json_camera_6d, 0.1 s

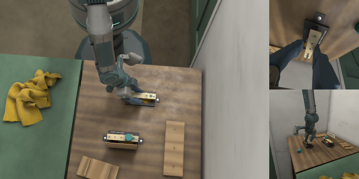R 19 13 1336, 47 32 82, 7 -94 33, 34. Base. Camera 1315, 0 -33 -94
{"arm": {"position": [0.019, 0.013, 1.336], "rotation": [-0.878, 0.096, 0.470, 0.074, -0.941, 0.330], "gripper": 0.034}, "base": [0.000, 0.000, 0.000]}

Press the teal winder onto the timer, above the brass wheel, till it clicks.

{"arm": {"position": [0.019, 0.009, 1.331], "rotation": [-0.878, 0.095, 0.470, 0.075, -0.941, 0.331], "gripper": 0.034}, "base": [0.000, 0.000, 0.000]}
